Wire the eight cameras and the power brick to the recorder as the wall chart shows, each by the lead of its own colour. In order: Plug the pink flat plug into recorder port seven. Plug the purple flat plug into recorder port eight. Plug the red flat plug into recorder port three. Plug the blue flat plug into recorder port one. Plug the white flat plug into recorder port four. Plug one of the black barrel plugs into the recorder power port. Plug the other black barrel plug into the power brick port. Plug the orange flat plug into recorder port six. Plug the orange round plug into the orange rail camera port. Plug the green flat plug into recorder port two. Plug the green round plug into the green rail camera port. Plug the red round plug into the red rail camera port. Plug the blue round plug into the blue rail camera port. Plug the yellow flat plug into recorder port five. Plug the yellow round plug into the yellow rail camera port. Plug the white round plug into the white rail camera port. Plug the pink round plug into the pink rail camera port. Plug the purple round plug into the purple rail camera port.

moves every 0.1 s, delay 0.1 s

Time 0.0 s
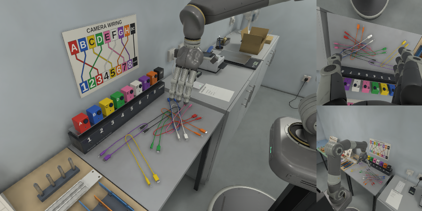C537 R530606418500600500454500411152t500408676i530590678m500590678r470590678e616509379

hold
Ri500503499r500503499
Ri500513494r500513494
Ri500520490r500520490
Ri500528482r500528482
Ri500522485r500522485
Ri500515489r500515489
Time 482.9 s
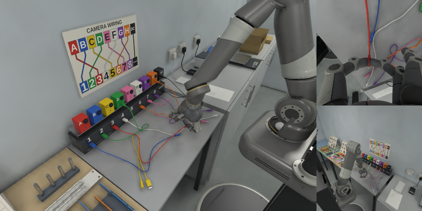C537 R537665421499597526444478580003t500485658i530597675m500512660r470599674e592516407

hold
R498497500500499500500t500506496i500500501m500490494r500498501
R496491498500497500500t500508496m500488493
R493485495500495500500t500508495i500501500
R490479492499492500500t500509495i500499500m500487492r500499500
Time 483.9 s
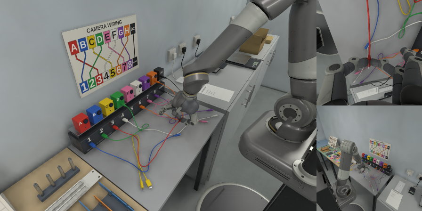C537 R523646412488597522420477555003t500486658i530595676m500512660r470595676e602510398

R469476479500475502500t500516490i500501500m500476484r500501500
R468477480500475503500i500502499m500475483r500502500e504500502
R468478480500474503500t500516489e502502507
R466480480500475504500t500517489m500474482e498503511
R463484481499475505500
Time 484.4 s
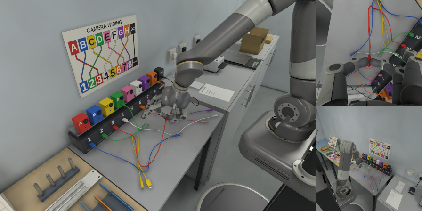C537 R505634400474596514404472510003t500486659i530597675m500512660r470597676e603510400

R461489481498475506500t500518488i500499500m500473481r500499500
R460492482497476508500
R459494482497476509500
R459495482497476509500i500499501m500472480r500499500
R458496483497476508500
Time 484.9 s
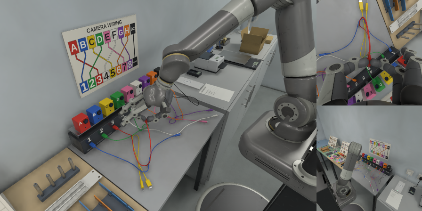C537 R482629389459591494414460468002t500486659i530596676m500512661r470596676e594518416

R458497483497476508500
R458502486496478508500
R457508491494481509500
R459514496493485508500
R462517499493488507500
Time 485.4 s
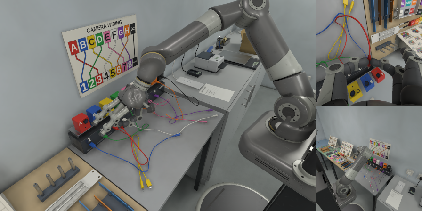C537 R459631382454583469439445442002t500486659i530595676m500512661r470595676e577540436

R466518501493490507500
R469518502494491507500e478552524
R471516505495493506500
R473515507495495504500
R476513507496497503500t500517488i500499500m500474482r500499501
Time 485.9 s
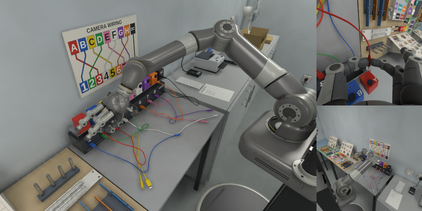C537 R441639383453574453455434440002t500486659i530595676m500512661r470595676e565566447

R479512509498500502500t500515490m500477485
R483509509499502502500t500512492i500496501m500481489r500496502
R486506508499501502500t500511492i500498501m500483490r500497501
R491504506499501501500t500510493m500484491
R496502503t500509494i500501500m500486492r500501500
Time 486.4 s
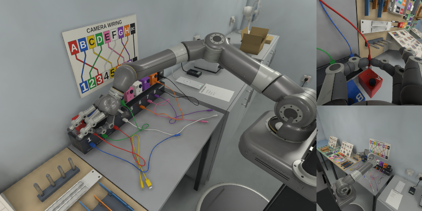C537 R432644388451572451457431442003t500486659i530592677m500512661r470592677e560575447

Rr500502499
Ri500502499
hold
hold
hold
R496499504501500501500
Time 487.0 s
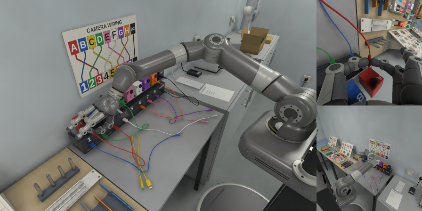C537 R432644388450572451457431442003t500486659i530594676m500512661r470593677e560575447

R492499509501500502500
R492500508
R494500505
R496499503
R497499503
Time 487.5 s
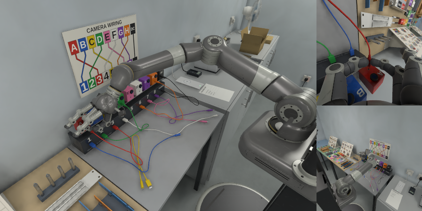C537 R428644391449571452458430442003t500486659i530594676m500512661r470593677e558577446

R497500503
R496500502
R496500503
R496499504t500510493m500485491r500501500
R496499504t500511492m500482489
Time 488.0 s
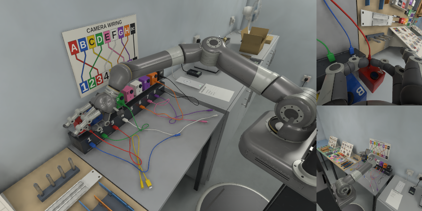C537 R427644392449571452458431442003t500486659i530594676m500512661r470594677e557578445

R496499504500501501500t500513491m500479487
Rt500515490m500477485
Rt500516489m500475483
Rt500518487m500472480
hold
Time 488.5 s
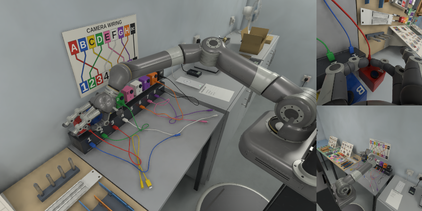C537 R426644392449571452458430442002t500486659i530594676m500512661r470595676e557578445

hold
R499499501
R501499500t500514490m500478486
Rt500505497m500492496
Rt500499500m500501500
Rt500498500m500502500
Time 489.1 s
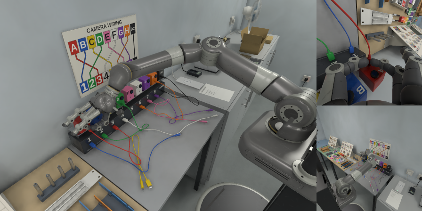C537 R426644393448571452458430442002t500486659i530594676m500512661r470595676e557578445

Rt500496500m500504500
R500500498t500494500i500502499m500505500r500502499
Rt500494500i500515492m500505500r500516492
Rt500496499i500517491m500504499r500520489
Ri500517490m500502499r500518489
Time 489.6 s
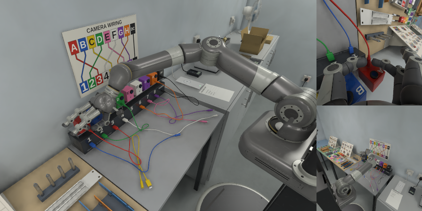C537 R426644392448571452458430442013t500480659i530601673m500517661r470603673e557578445

Ri500515489r500512491
R501500500i500513490r500510492
R507500496498502504500r500509492
R512500490496503508500i500507495r500507494
R511501490496502506500
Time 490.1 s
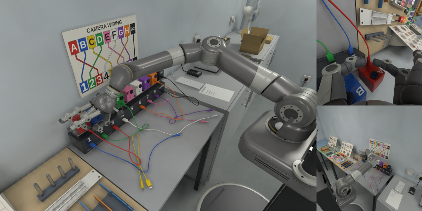C537 R428644391445568452460427444016t500479658i530622659m500519660r470622659e561577449

R505503492
hold
R500501499
Rt500504500m500496500
Rt500505500m500495500
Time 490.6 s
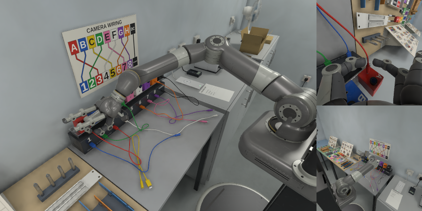C537 R430644388442564451462425447016t500479658i530625657m500519660r470625657e562578450

hold
Rt500504500m500495500
Rt500504500m500495500
Rm500495500
Rt500504500m500495500
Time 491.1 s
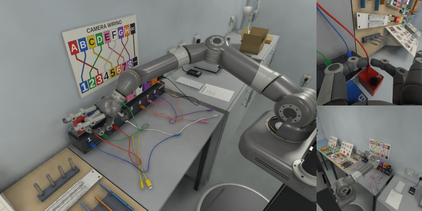C537 R430645388442565451462425447001t500486658i530625657m500511660r470625657e562578450

Rt500504500m500495500
Rt500505500m500495500
R500498501t500500499m500494499
R500497502t500505496i500498501m500491494r500497503
R499498502t500506496i500495504m500490494r500493506
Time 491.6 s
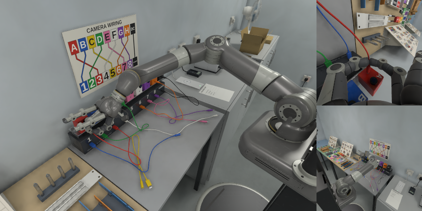C537 R430644388442565450462425447000t500487659i530624658m500507661r470625657e563577450

R498499502t500505497i500494505m500494496
R496500503i500493506r500494505
R495500504i500494505r500496503
R494500506i500496503r500497502
R493500508i500499500
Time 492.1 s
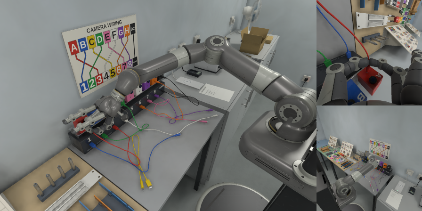C537 R429644388442565450462425447000t500487658i530616664m500508661r470617664e562578450

R492500509
R491500509i500502499r500501499
R492500507t500506497m500492496
R491499508i500500501
Rt500507497i500501499m500491495r500499501
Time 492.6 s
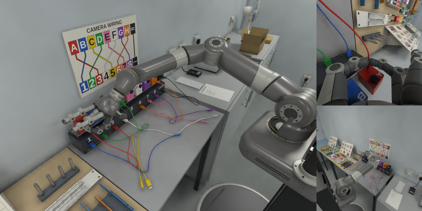C537 R428644389443565450461425447000t500487659i530617663m500508661r470616664e561580449

hold
Rt500508496m500489494r500497502
Ri500498501
R491499509t500509495i500496503m500488493r500497502
R490499510
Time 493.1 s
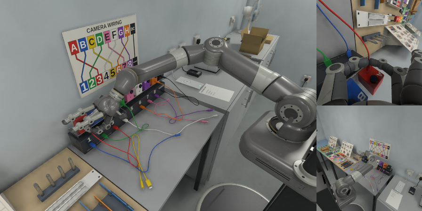C537 R428644389443565450461425447000t500487659i530616664m500508661r470613666e561580449

R489499511i500495503m500486492r500498502
hold
Rt500510494i500496502m500485491r500497502
hold
Rt500511494i500498502m500484490
Rt500512493i500498502m500483489r500498501
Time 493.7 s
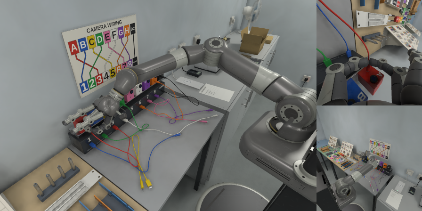C537 R428644389443565450461425447000t500487659i530610668m500508661r470609669e561580449

hold
Ri500497502m500482488r500498501
R488499512t500513493i500497501m500481488r500498501
R486499513t500514492m500480487r500497502
Ri500497501
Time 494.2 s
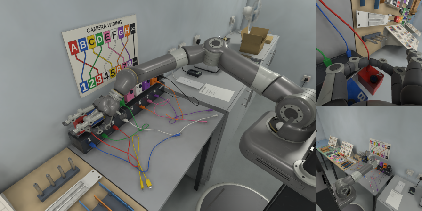C537 R428644389443565449461425447000t500487659i530606671m500508661r470607670e560580449

Rt500514491i500498501m500479486r500497502
hold
Rt500515491i500498502m500478485r500497501
hold
Rt500516490i500497502m500477484r500498501
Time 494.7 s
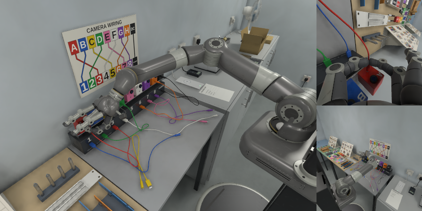C537 R428644389443565449461425447000t500487658i530603672m500508661r470602672e560580449

R487498512r500499501
R492498509t500510493i500504497m500484489r500505497
R497497506t500499498i500516490m500500496r500514491
R500497504t500491499i500519487m500511499r500516490
R502497502t500490500i500518487m500513500r500515490
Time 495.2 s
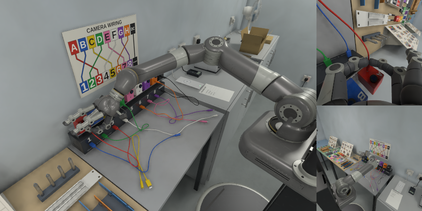C537 R429644389442565450461425447001t500485657i530614665m500509659r470613666e562578450

R502498501t500490500m500513501r500511492
R502498500i500506495m500506501r500508494
R505495501t500498500
R508491505e509496506
R512487507t500501500e512495508
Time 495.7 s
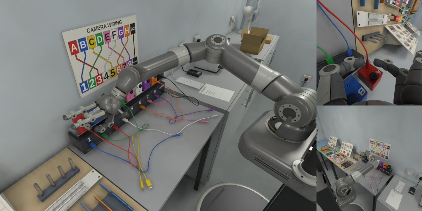C537 R431641391442565451462425447022t500476658i530625657m500521660r470623658e564576451

R513487506t500501500m500499500r500502498
R508492503
hold
R500500500
R500500501
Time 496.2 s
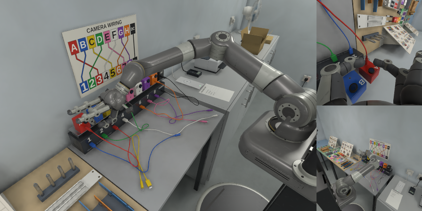C537 R434638392442565451462425447020t500477657i530625657m500520660r470623659e568574453

hold
R500500501
Rt500502500m500498500r500502498
R496504499i500499501m500496498r500501499
R492509497i500500499m500498500r500502498
